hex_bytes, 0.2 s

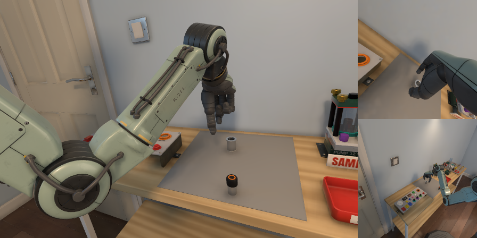R 85 231 540, -1 100 0, 42 0 91, 33, tips 19 20 149, 19 93 150, 8 52 90, -13 48 79. Camera 333, -4 35 93, 99 12 0

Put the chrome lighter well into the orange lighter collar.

6A38C089B800800800B5B800800800800800800800800800800800800
